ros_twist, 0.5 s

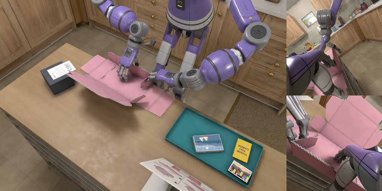R 452 -32 20, -8 0 -100, 100 -5 -8, 84, tips 15 -2 125, 22 97 125, 2 97 124, -12 96 122. L 456 142 43, -1 -32 -95, 3 95 -32, 73, tips 15 -5 125, 21 -89 126, 2 -97 125, -12 -90 122. Base. Camera 1085 477 864, -51 -35 -79, -56 83 0

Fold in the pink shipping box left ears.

right_twist: {linear: {x: 0.000, y: 0.000, z: 0.000}, angular: {x: 0.00, y: 0.00, z: 0.00}}
right_gripper: {position: 0.082}
right_thumb: {thumb_x: 0.000, thumb_y: 0.000, thumb_z: 0.000}
right_index: {index_x: -0.003, index_y: -0.002, index_z: 0.000}
right_middle: {middle_x: 0.006, middle_y: -0.003, middle_z: 0.001}
right_ring: {ring_x: 0.000, ring_y: 0.000, ring_z: 0.000}
left_twist: {linear: {x: 0.002, y: 0.207, z: 0.027}, angular: {x: 0.00, y: 0.00, z: 0.00}}
left_gripper: {position: 0.096}
left_thumb: {thumb_x: 0.000, thumb_y: 0.024, thumb_z: -0.004}
left_index: {index_x: 0.000, index_y: -0.016, index_z: -0.003}
left_middle: {middle_x: 0.004, middle_y: -0.002, middle_z: 0.001}
left_ring: {ring_x: 0.000, ring_y: -0.023, ring_z: 0.001}
cmd_vel: {linear: {x: 0.000, y: 0.000}, angular: {z: 0.000}}
